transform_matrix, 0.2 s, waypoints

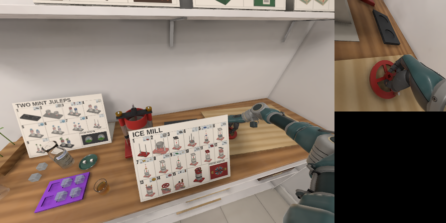R 529 -533 28, 0 0 -100, 76 64 0, 12, tips 15 28 125, 15 65 126, 6 44 64, -10 42 57, -22 41 52. Base. Head -14 37. Camera 137 -28 573, 77 -19 -61, -25 -97 0
matrix: -0.645 0.764 -0.001 0.529 0.764 0.645 0.003 -0.533 0.002 0.001 -1.000 0.028; gripper: 0.012; thumb: 0.015 0.028 0.125; index: 0.015 0.065 0.126; middle: 0.006 0.044 0.064; ring: -0.010 0.042 0.057; little: -0.022 0.041 0.052
base: 0.000 0.000 0.000
head: -0.250 0.650

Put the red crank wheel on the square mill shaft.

matrix: -0.644 0.765 0.000 0.530 0.765 0.644 0.002 -0.533 0.002 0.002 -1.000 0.043; gripper: 0.000; thumb: 0.017 0.045 0.120; index: 0.018 0.048 0.120; middle: 0.006 0.044 0.063; ring: -0.010 0.042 0.056; little: -0.021 0.041 0.052
